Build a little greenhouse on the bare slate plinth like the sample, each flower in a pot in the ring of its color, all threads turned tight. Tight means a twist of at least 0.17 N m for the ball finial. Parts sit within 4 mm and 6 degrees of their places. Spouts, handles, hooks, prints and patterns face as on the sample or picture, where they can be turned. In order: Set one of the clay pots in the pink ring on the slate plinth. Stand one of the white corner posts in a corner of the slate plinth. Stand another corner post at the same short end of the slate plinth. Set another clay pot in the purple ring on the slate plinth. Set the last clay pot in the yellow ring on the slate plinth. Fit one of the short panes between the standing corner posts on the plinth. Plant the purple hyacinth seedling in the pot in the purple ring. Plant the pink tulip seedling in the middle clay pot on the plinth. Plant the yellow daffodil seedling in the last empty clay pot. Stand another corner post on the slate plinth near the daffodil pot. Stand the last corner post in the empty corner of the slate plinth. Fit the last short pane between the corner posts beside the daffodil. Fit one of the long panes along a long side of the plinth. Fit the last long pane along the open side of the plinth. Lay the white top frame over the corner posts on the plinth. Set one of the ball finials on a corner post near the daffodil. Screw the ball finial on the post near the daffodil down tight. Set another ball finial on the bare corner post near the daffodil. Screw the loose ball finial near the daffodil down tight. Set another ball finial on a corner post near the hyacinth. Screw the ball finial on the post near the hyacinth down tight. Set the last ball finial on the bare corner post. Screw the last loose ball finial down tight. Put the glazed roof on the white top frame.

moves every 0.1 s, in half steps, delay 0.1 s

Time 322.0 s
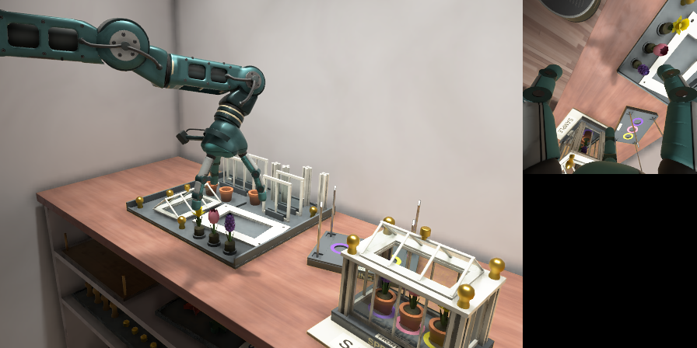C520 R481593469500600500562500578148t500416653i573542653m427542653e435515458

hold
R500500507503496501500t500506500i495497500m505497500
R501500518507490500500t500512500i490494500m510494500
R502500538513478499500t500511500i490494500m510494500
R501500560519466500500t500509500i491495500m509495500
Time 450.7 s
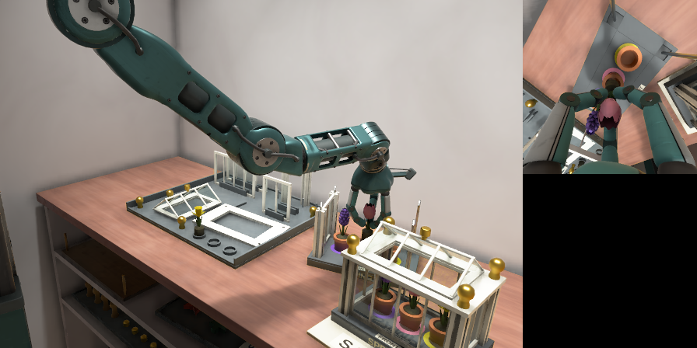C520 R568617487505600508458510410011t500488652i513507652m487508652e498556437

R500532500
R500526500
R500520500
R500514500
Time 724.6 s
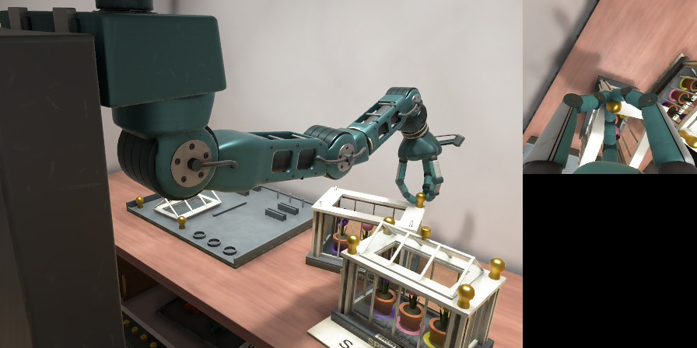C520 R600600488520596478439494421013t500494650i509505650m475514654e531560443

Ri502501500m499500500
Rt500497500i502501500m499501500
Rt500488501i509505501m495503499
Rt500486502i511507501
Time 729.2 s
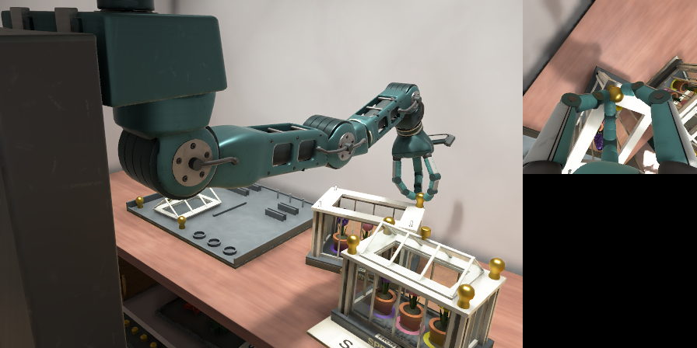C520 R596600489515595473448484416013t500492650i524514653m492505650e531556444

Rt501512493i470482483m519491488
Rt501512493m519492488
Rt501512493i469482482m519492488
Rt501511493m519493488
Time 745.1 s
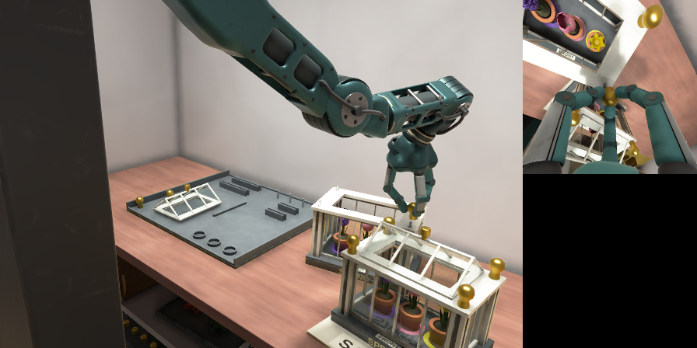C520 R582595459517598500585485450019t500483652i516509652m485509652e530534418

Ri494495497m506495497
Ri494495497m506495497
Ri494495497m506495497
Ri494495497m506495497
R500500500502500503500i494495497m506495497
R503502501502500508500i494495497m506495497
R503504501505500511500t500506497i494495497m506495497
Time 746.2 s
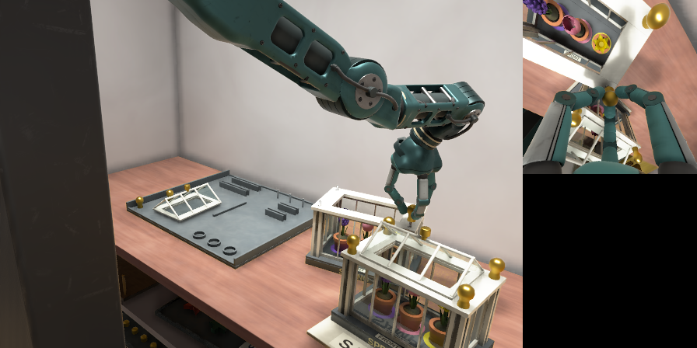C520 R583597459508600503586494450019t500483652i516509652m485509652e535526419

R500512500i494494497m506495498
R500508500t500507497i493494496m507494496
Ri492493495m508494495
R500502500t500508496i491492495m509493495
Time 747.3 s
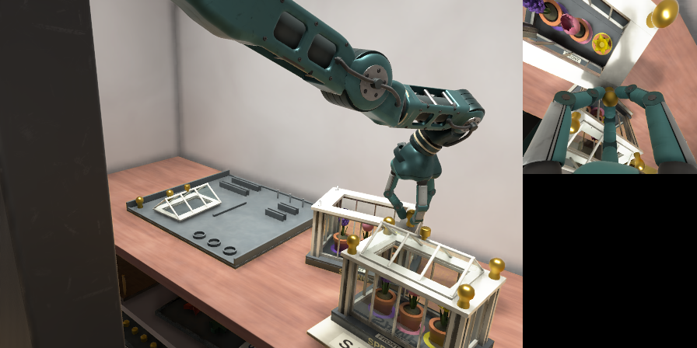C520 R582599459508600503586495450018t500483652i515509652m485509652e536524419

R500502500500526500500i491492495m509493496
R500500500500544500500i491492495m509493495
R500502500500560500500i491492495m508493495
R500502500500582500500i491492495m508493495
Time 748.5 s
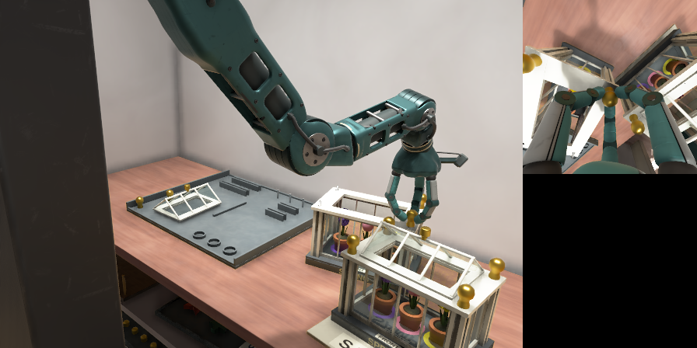C520 R583599459503600492441495419018t500483652i515509652m485509652e515548414

R499500498500516500500i492492496m508493496
Ri492492495m508493496
Ri492492495m508493496
R499502498500498500500t500506498i494494497m506495497
R501502497501492502500t500502499i498498499m502498499
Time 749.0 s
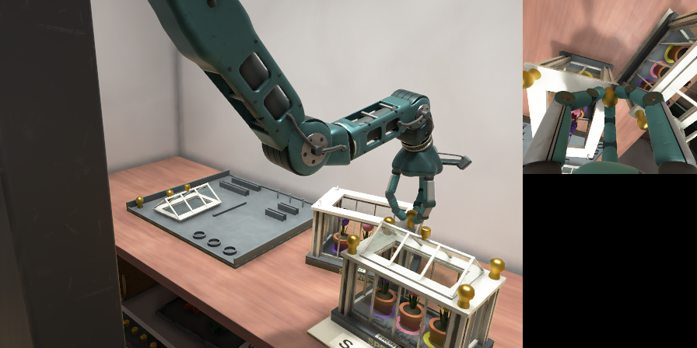C520 R583599459502600491431495427018t500483652i515509652m485509652e514549415

R501500497502486503500t500499500i501500500m499500500
R501500497500474507500t500499500i501501500m499501500
R502500499499462510500t500499500i502501500m498501500
R501500502496448512500t500499500i502501500
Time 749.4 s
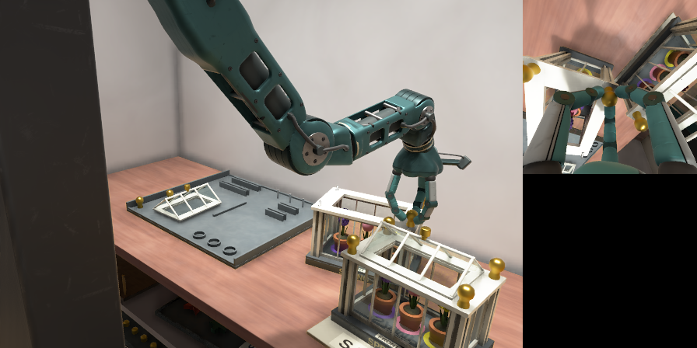C520 R582599459500600492439494421021t500480652i516509652m484510652e516548415

R499500503488434512500
R499498503482414509500t500499499
R498498504479396504500
R497498502486386499500
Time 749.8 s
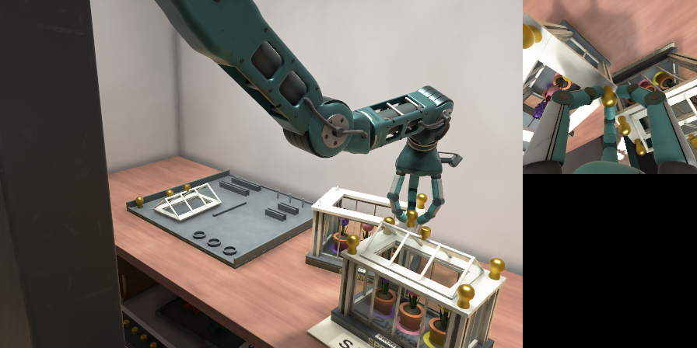C520 R582600459498599483483483403025t500479652i518510652m482510652e524540418

R496498500495382499500
R496498498498382501500i501501500m499501500
R498498497498382501500t500499501
R501500497499382503500
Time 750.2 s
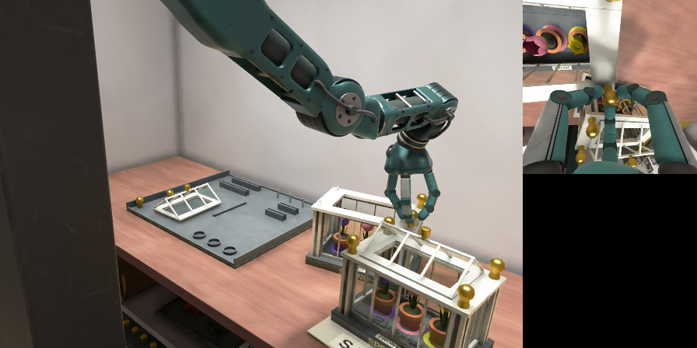C520 R582599459515597481560476424026t500479651i519511652m482510652e528533421

R500500500501380502500
R499500498501382502500
R499500498500382500500
R501498497500382500500
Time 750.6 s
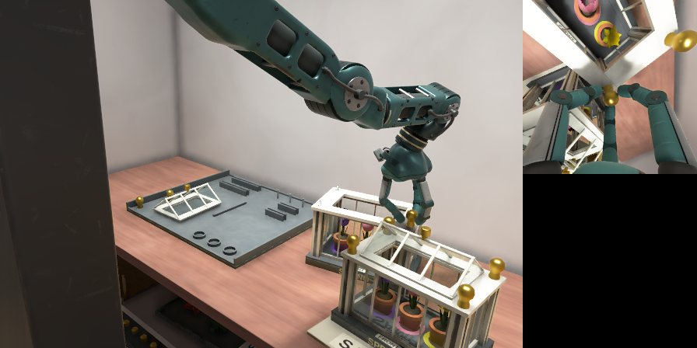C520 R582599458523597499597477496027t500478652i519511652m481511652e531528424

R501498497498380501500
R501500497498380501500m499500500
R502500499500382500500
R502500499500382500500
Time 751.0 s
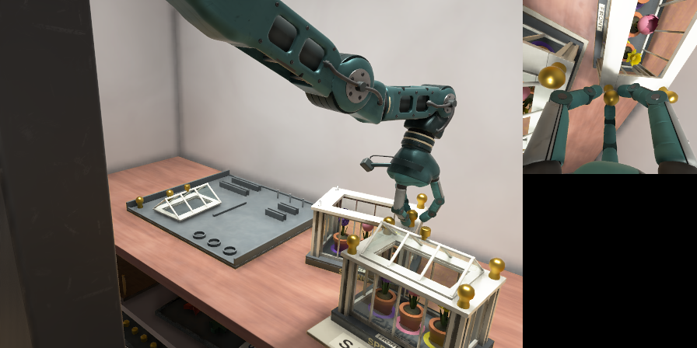C520 R582599458516597516567477571028t500478652i519511652m481511652e531526426

R503500501499382498500
R501500502497382499500
R501500502498380501500
R501500502500380500500
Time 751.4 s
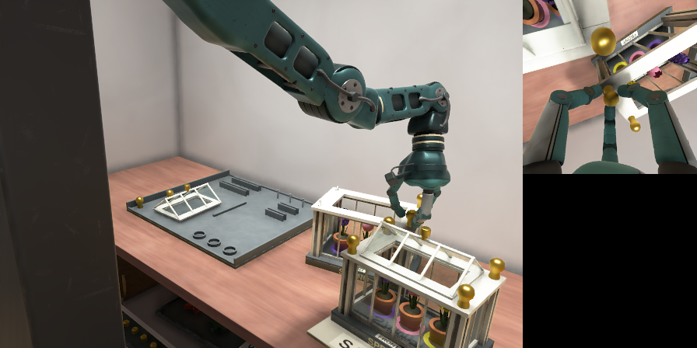C520 R583599458498597522490478597028t500478652i519511652m481511652e528530426

R503500501500382500500
R501500502500382500500
R502500503500386500500
R501500502499400498500
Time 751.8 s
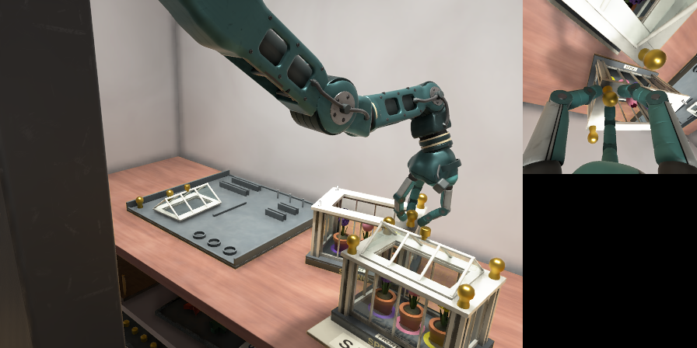C520 R583599459481597513421477556028t500478652i519511652m481511652e525535424

R500500500499424498500
R500500500500456500500
R500500500
hold
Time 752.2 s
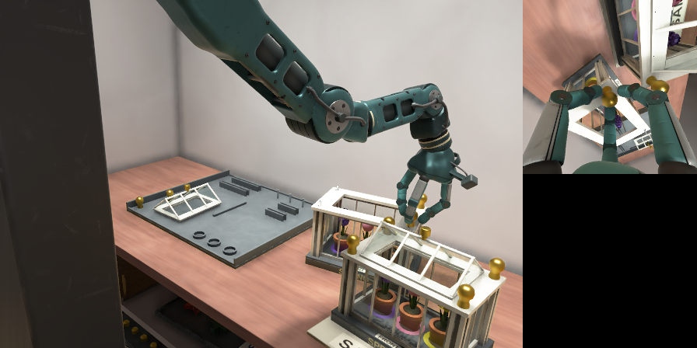C520 R583599459478598500403478505028t500478652i519511652m481511652e524537422

hold
R500500500500504500500t500505500i496498500m504498500
R500500500500506500500
R500500500500510500500t500505500i496498500m504498500
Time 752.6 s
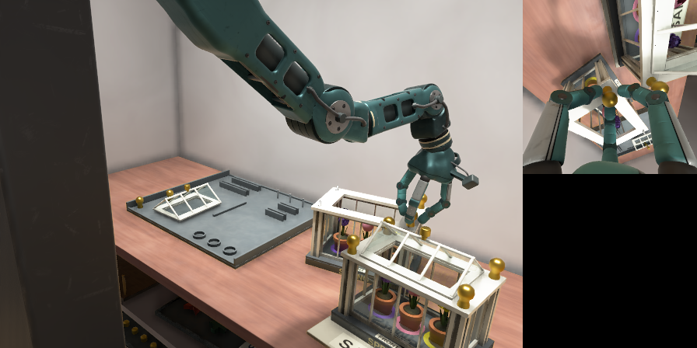C520 R583599458478597501403478505027t500479652i519511652m481511652e524537422

R499500498500516500500t500501500i496498500m499500500
R499500498500528500500t500502499i498499499m502499499
R499500498500540500500t500505498i495497498m507496497
R499498498500556500500t500508496i492495495m511493494
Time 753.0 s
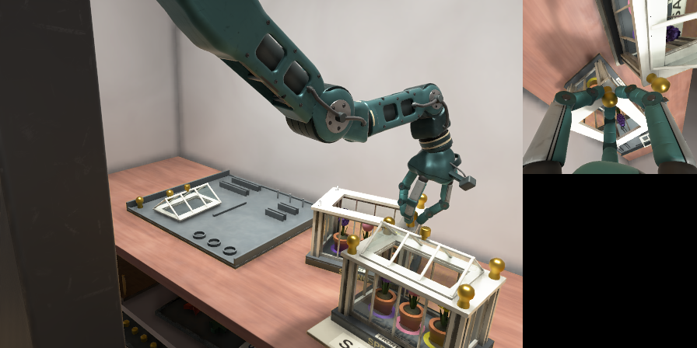C520 R583599458478597503404478517021t500482653i515509653m482510653e524537422

R499498498500568500500t500506497i494497497m509495496
R498498497500586500500t500506497
R496498498500604500500i494497497
R496498498500614500500i493496497m509495496
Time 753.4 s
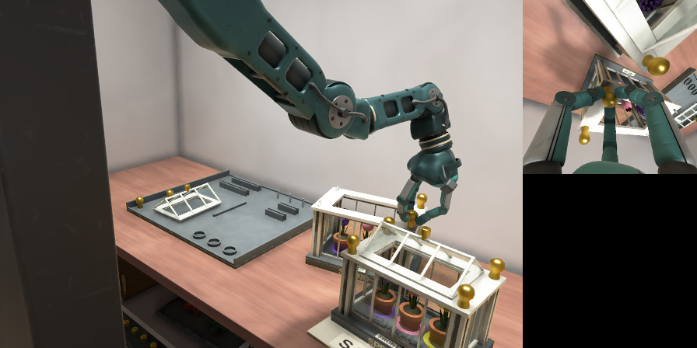C520 R582599458482597514423477560019t500483652i515508652m483510652e525535424

R496498498500618500500t500507497i492496496m510494495
R496498498500618500500t500508497i491495496m511493495
R496498500501618502500
R496498500501618502500
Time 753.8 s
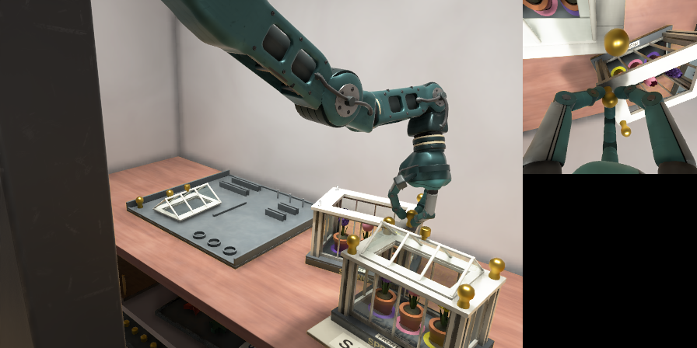C520 R582600459499597523493477597018t500483652i514508652m484510652e528531425

R496498500501618502500t500508496
R496498500500618500500
R498498501498618501500
R498498501501618502500
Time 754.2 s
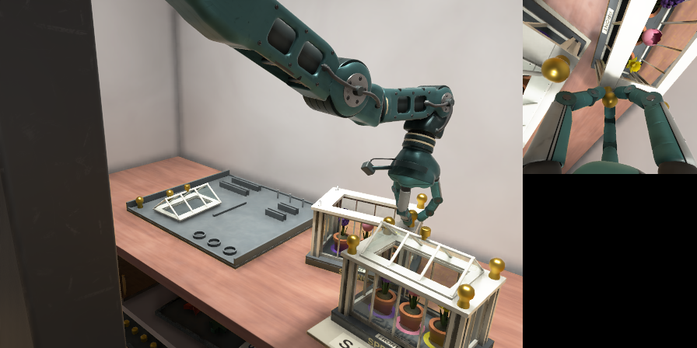C520 R582599459516597517569477569018t500483652i514508652m484509652e530527426

R498498501501616502500
R498498501502616499500
R499498503502618499500
R501498502502620499500
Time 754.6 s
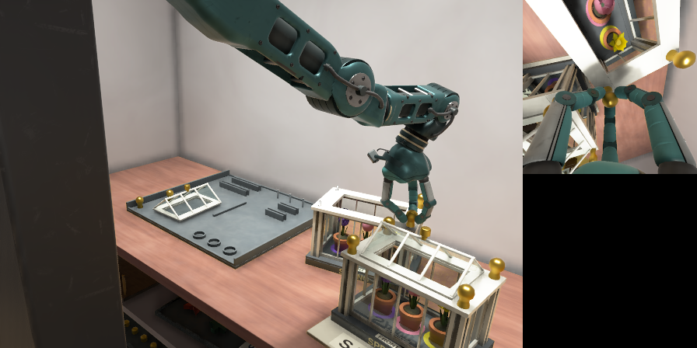C520 R582600459523597499597477495018t500483652i515508652m484509652e531528424

R501498502503620501500
R501498502502618499500
R502498499502616499500
R502498499502616499500
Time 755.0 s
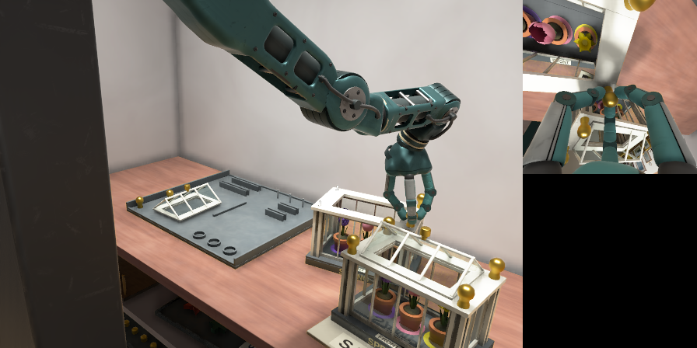C520 R582600459514597482560477423018t500483652i515509652m484509652e529533422

R502498499502618499500
R502498499501618497500
R502498499501616497500
R502498499501598497500
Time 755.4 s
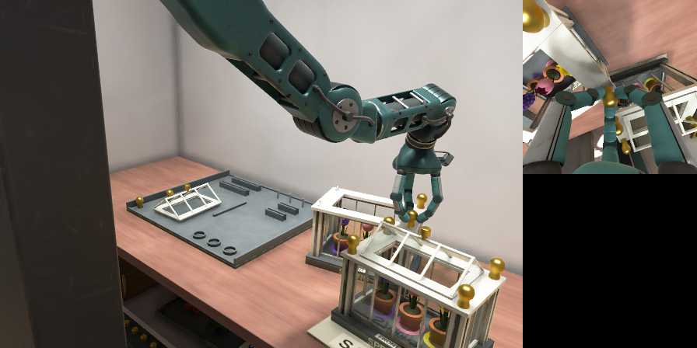C520 R583600459496597478483477404018t500483652i515508652m484509652e526537420

R502498499501576497500
R500498500501544497500
R500498500t500508497i490495495m509493495
Rm509493495
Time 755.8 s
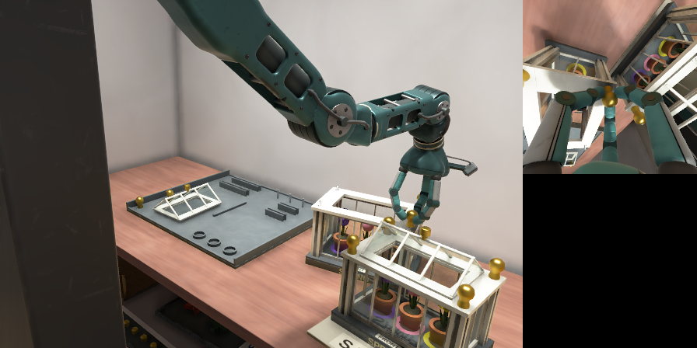C520 R583600459485597484435478428018t500483652i515508652m484509652e524538420

R500498500499500498500m509493495
Rm509493495
Rm509493495
R500498500499498498500t500506497i493496496m507495496
R498498501499492498500t500502499i498499499m502498499
R498498501499486498500t500499500i501500500m499500500
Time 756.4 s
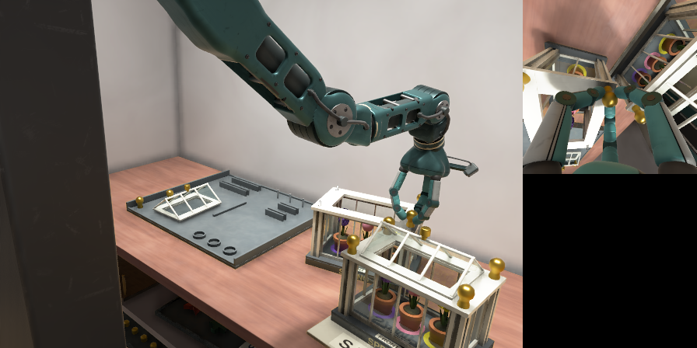C520 R583600459484597484434477429018t500483652i515508652m484509652e524538420

R498498501499472498500t500499500i501501500m499501500
R498498501499460498500t500498500i501501500m498501500
R498498501499446498500t500498500i501501500m498501500
R500498500500432500500t500498500i502501500m498501500
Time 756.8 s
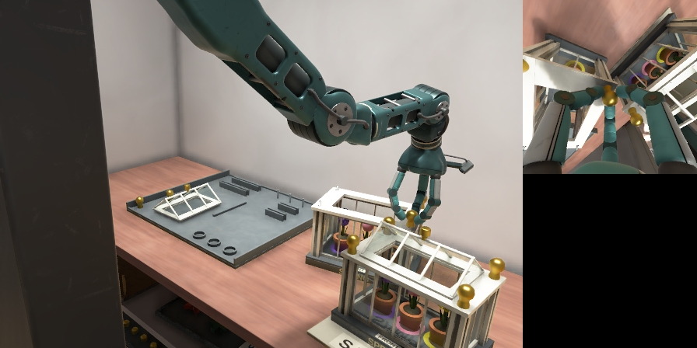C520 R582599459488597481448477418023t500480653i517510653m483510652e524538420

R499498498500410500500i501501499
R497498499500392500500
R498498501498384501500
R498498501498384501500t500499500
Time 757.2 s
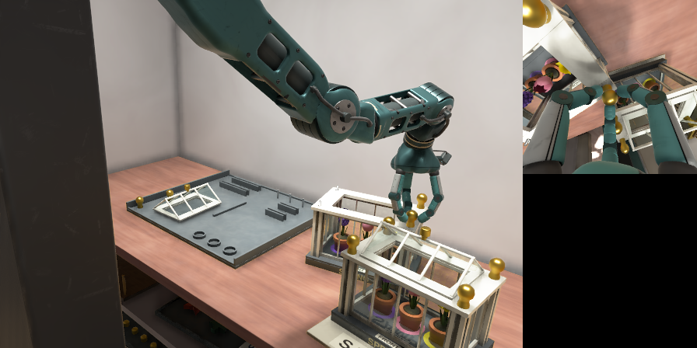C520 R582599459502597477505477403026t500478653i519511652m481511652e526536420

R497500499498384501500m499500500
R498500497500382500500i501500501
R499498498498380501500
R499500498498382501500
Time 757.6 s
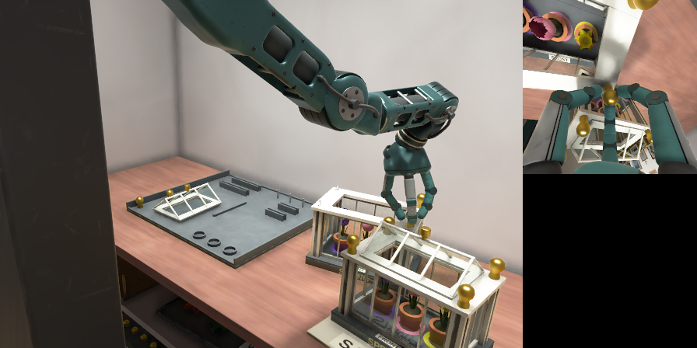C520 R582599459519597485576476440028t500477653i519511652m481511652e529532422

R499500498498382501500
R500500496499382503500
R501498497498382501500
R502498499498382501500
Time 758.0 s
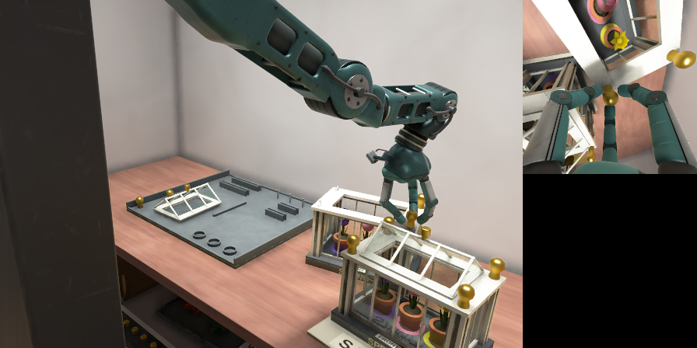C520 R582599458523597503595476518028t500477653i520511653m481511652e531527425

R500500500498382501500
R502500499498382501500
R502500499498382501500
R503500501498382501500
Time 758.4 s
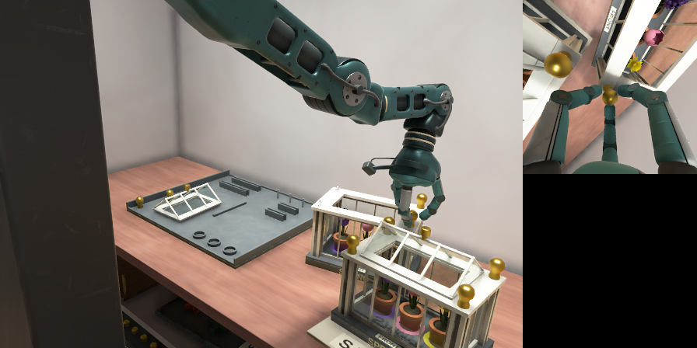C520 R582599458513597519549477584028t500477653i520511653m481511652e530527426

R501500502498382501500
R501500502498382501500
R501500502497382499500
R501500502499382498500
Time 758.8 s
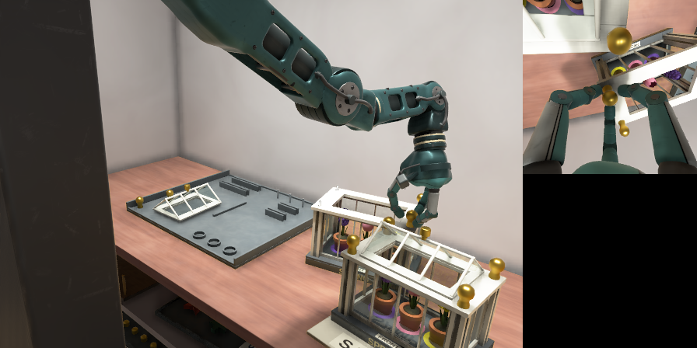C520 R582599459493598521469478593028t500477653i520511653m481511652e527531426

R501500502498382501500
R501500502498386501500
R501500502500400500500
R500502500500424500500
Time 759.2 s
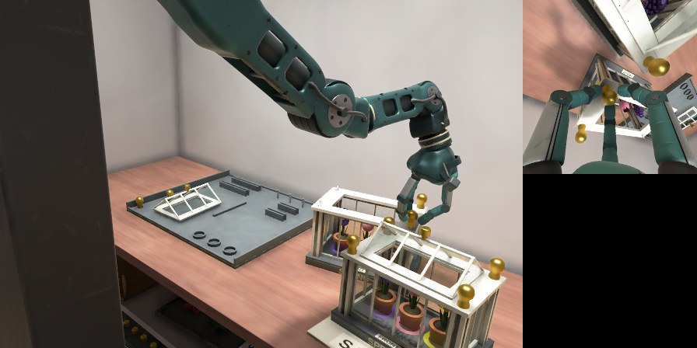C520 R583599459480598508410478539028t500477653i520511653m481511652e524536424

R500500500500456500500
hold
hold
hold
